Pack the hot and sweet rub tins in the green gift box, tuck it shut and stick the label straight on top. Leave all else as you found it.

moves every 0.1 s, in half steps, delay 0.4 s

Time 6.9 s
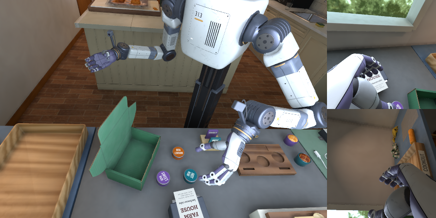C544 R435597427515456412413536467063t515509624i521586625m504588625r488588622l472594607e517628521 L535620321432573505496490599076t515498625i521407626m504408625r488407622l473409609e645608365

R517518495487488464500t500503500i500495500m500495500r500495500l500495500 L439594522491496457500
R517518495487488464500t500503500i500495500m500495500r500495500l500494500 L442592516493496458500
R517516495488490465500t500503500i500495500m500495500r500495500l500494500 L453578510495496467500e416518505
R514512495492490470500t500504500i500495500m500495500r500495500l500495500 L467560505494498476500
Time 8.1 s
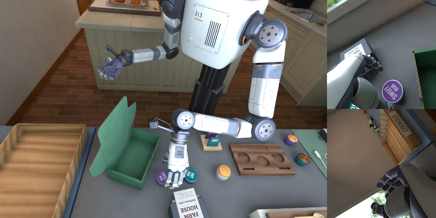C544 R441603426501436423447565445030t515523624i521566625m504568625r488568622l473570609e521626525 L515655329479598494489504599076t515498625i521408626m504408625r488407622l473409609e605623364

Rt500505500i500495500m500495500r500495500l500495500
Rt500505500i500495500m500495500r500495500l500495500
Rt500505500i500494500m500495500r500495500l500495500
Rt499505500i500494500m500495500r500495500l500495500
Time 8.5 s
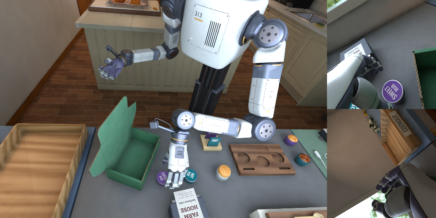C544 R441603426501436423447565445019t515527624i521560626m504562625r488562622l473564609e521626525 L515655329479598494489504599076t515498625i521408626m504408625r488407622l473409609e605623364

Rt499505500i500495500m500495500r500495500l500495500
Rt500505500m500495500r500495500l500495500
Rt500505500l500497500 L499510498
Rt500505500 L496526498
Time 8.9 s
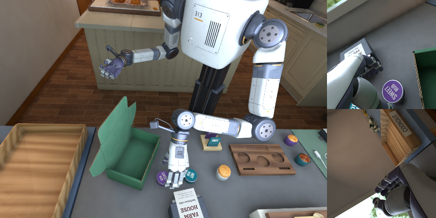C544 R441603426501436423447565445006t515534624i521553626m504556626r488556622l472557609e521626525 L515655329479598494489504599076t515498625i521408626m504408625r488407622l473409609e605623364

Rt500505500 L495542497
Rt501509497i500495498m500497499 L493548498
Rt502517493i499490496m500495498 L495548497
Rt501510496i499493497m500497498 L495546497
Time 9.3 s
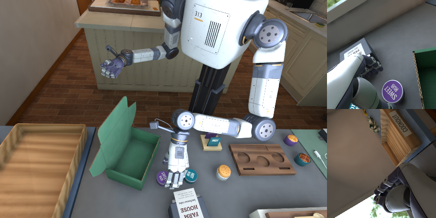C544 R441603426501436423447565445000t515539625i521551626m504551626r488551622l472553609e521626525 L515657328479598494489504599076t515498625i521408626m504408625r488407622l473409609e605623365

Rt501504499i500496499m500499500 L496534498
Rt501501499i500497499m500500499 L497518500
Ri500497499m500500499
Ri500498499m500500499
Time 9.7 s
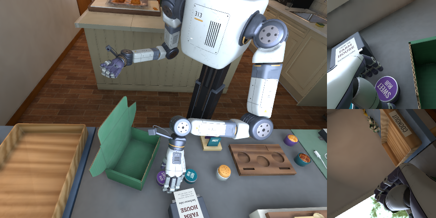C544 R441603426501436423447565445000t514543624i521551626m504549625r488551622l472553609e521626525 L513666328479598494489503599076t515498625i521408626m504408625r488407622l473409609e604624367

hold
Rm500500501 Lt500495500i500505500m500506500r500506500l499505501
Lt500489500i500511500m500512500r500512500l499512501
Lt500489500i500511500m500512500r500512500
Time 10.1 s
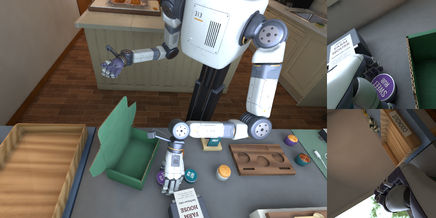C544 R441603426501436423447565445000t514540624i521549625m504550624r488551622l472553609e521626525 L513668328479598494489504599076t515498625i521408626m504408625r488407622l473409609e603625368

Rt501504499 Lt500490500i500511500m500511500r500511500
Lt500492500i500505500m500505500r500505500l500500499
Lt500501500i500501500m500500499r500505500l500502499
Ri500501500 Lt500494499i500503499m500500499
Lt500487498i500507499m500503499
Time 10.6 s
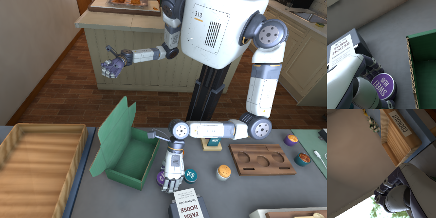C544 R441603426501436423447565445000t514540624i521549625m504550625r488551622l472553609e521626525 L513668328479598494489503599054t515488625i521419626m504420625r488419622l473422610e603625368

Lt501483498i500508499m500504500
Rt500504499 Lt501485498i500509499m500505499
Lt501483498i499512499m500508499r500503500l500503500
Lr500504500
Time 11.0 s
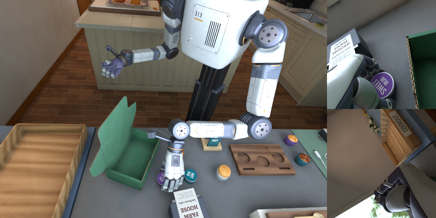C544 R441603426501436423447565445000t514539624i521548625m504550625r488551622l472553609e521626525 L513668328479598494489503599051t515487625i521421625m504421625r488425622l473424609e603625368

Rt501503498
hold
hold
R507504499497498487500 L500482500e501494489
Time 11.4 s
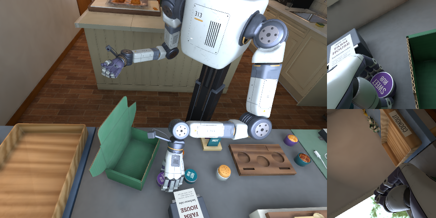C544 R441603426501436423447565445000t514539624i521548625m504550625r488551622l472553609e521626525 L513668328479598494489504599049t515486625i521422626m504422625r488428622l473426609e603625368

R513508497492494475500 L498462501500504500500
R517512495491492465500 L495434504500510497500
R519514494490492464500i501502500 L492418512500516497500
R519514494490490461500 L480406526500522497500
R519514494490490461500 L468410542500528497500e478484474
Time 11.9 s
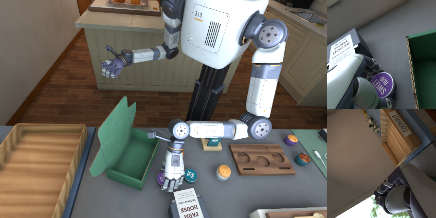C544 R441604426499435424451567444000t514539623i521548625m504550625r488551622l472553609e521625526 L513667328479598494489504599049t515486625i521422626m504423625r488429622l473427609e604624366

R519512494490488461500i500502500 L450424558499532496500e460486479
R517512493490488464500 L435446568499534496500e447492488
R517512493488488462500 L423472573500534497500e440498502
R517514493490490461500 L419494571502536499500e443500508
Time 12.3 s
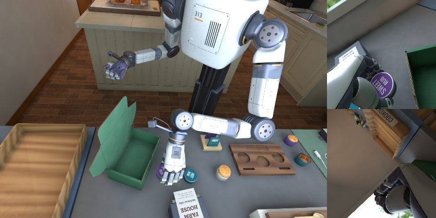C544 R445606425486432428471572437000t514539623i522548625m504550625r488551622l472553609e522624529 L511651331480598497501504600049t515486625i521422626m504423625r488429622l473427609e602621362

R519512494490490461500 L428518566500536500500e458502510
R520510493491490463500 L440536558500538500500
R520510493491490463500 L459560544500534503500
R519510491493490461500 L474576531503526503500
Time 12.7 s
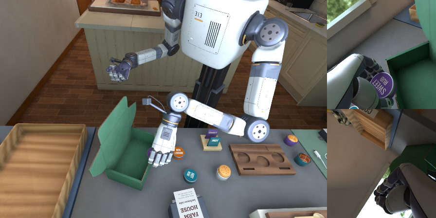C544 R448608424474432432495571430000t514539623i521548625m504550625r488551622l472553609e522622532 L498642344482598500523504597049t515486625i521422626m504423625r488429622l473427609e591620361

R519510491491490460500 L489580518504516505500
R519508491493490461500 L495566507504508505500
R520508493493490461500 L501554502
R519508491493490461500 L502544499e510504505
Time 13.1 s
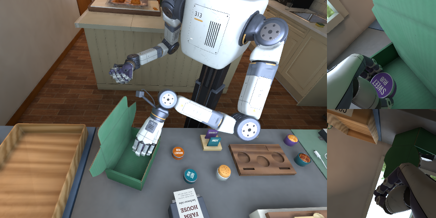C544 R451611422461436434517566427000t514539623i521548625m504550625r488551622l472553609e521620534 L487650354483598504545504589049t515486625i521422626m504423625r488429622l473427609e589622363

R517508493492492464500 L500538500501500502500
R513506494495492470500 L500534500
R510504496497494481500 L500522500
hold
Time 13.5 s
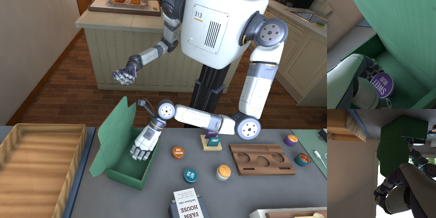C544 R454613421450444434538554425000t514539623i521548625m504550625r488551622l472553609e518618537 L486662356481598507550503587049t515486625i521422626m504423625r488429622l473427609e591624366

hold
hold
R505504496499498487500 L500500500t501486498i500508499m501505499
R510506494497496473500 L500496500t500495500i500503500m500502500
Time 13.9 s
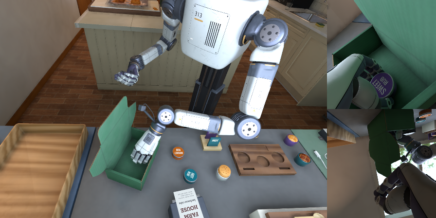C544 R456614420444452433550544426000t514539623i521548625m504550625r488551622l472553609e517617539 L486668356480598508550503587049t515486625i521422626m504423625r488429622l473427609e592624366

R516508491497492463500 L500480500t500501500i500499500m500499500r500499500l500499500
R517508493497492460500 L500460500t500503500i500497500m500497500r500496500l500496500
R517508493497492460500 L500442500t500504500i500495500m500495500r500494500l500494500
R519508491496492459500 L502438499500502500500t500513500i500486500m500486500r500484501l500483499
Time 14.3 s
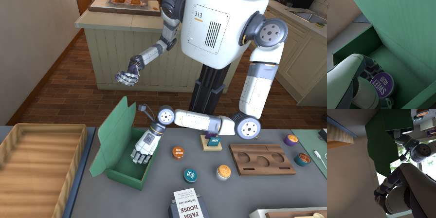C544 R457615419441456433554540426000t514539623i521548625m504550625r488551622l472553609e516617539 L486668356480598508550503587049t515487625i521422626m504422625r488429622l473427609e592624366

R518508490496492459500 L503434497496508498500t500511500i500488500r500484500e497482473
R518508490497492460500 L506436495495518497500t500506499i500493499r500486499e502476463
R516508491497492460500 L518440490490528495500m500498500e517470456
R516508491497492460500 L534450484489534494500e537466451
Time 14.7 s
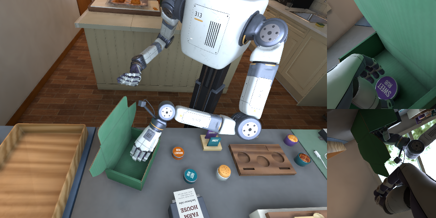C544 R460617418434471430566522428000t514539623i521548625m504550625r488551622l472553609e512614542 L486658356480598508550503586064t515493625i521414626m504415626r488421622l472417609e591623365

R516506491497492460500 L554464474488536492500
R519506491497492460500 L567478467488538492500
R516506491497492460500 L577492464488538492500
R516508491496492459500 L580498464485538492500
